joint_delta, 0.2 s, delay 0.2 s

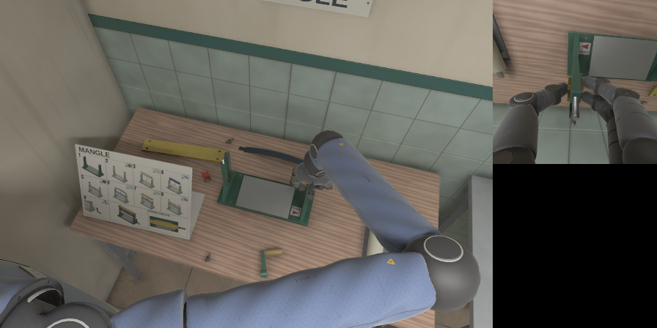R joints 93 61 -118 102 -52 -12 33, 773 -462 966, 27 3 -96, -8 100 1, 22, tips 0 -23 177, 15 22 178, -15 22 178. Torso joints 897. Base. Camera 105 -502 2125, 49 20 -85, 34 -94 -2

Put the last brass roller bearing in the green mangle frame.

R397559480549801345372485t500505498i500497499m500496499 T504 B500500501
